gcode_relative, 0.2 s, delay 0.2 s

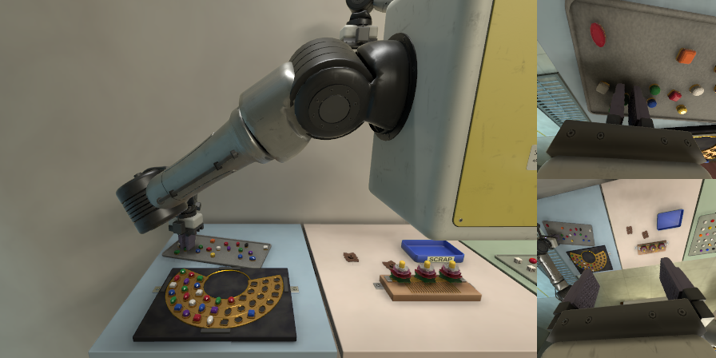R 525 46 569, 0 0 -100, 0 -100 0, 94. L 485 559 22, 0 0 -100, -32 -95 0, 11. Camera -340 317 456, 97 -2 -25, -2 -100 1

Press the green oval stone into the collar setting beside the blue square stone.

T2 G91 G1 X-20.2 Y-17.0 Z9.0 A0.2 B-0.1 C1.3 S0.0
